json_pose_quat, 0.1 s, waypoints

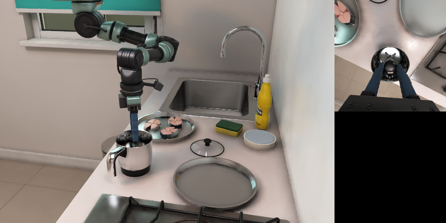R 312 -285 128, 0 0 -100, 42 -91 1, 37. Camera 606 -1124 603, -20 89 -41, 98 22 -1
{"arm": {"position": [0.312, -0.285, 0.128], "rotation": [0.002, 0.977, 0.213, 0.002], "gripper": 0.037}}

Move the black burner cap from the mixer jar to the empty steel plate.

{"arm": {"position": [0.312, -0.284, 0.143], "rotation": [-0.001, 0.978, 0.209, -0.001], "gripper": 0.028}}
